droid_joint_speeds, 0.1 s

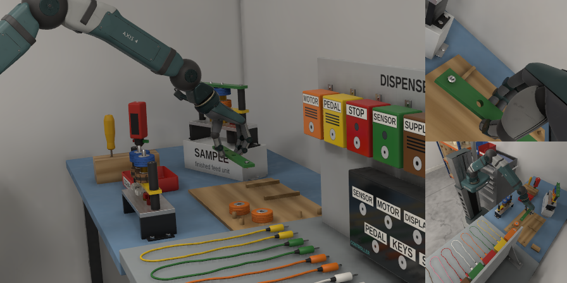R joints -1 42 84 18 6, 736 33 951, -1 6 -100, 100 -6 -1, 23, tips 15 28 124, 21 66 125, 4 67 125. Torso joints 625. Base. Camera 59 -1483 1320, 38 90 -20, 92 -40 -6

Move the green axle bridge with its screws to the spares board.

[-0.03, 0.72, -1.04, 0.32, 0.02, 0.91, 0.000, 0.000, 0.000, 0.000, 0.000, 0.000, 0.000, 0.000, 0.000, 0.000, 0.000, 0.000, 0.00]
